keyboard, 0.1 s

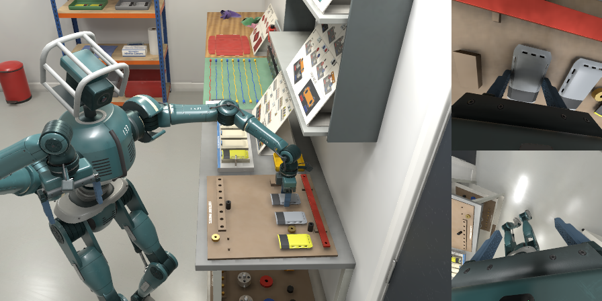R -366 692 760, 1 100 0, -80 1 -60, 110. L 247 1066 1241, 0 100 0, 4 0 -100, 65. Base. Camera 1094, 1 56 83, 100 -1 0

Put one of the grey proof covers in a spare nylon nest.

L> r5 x10
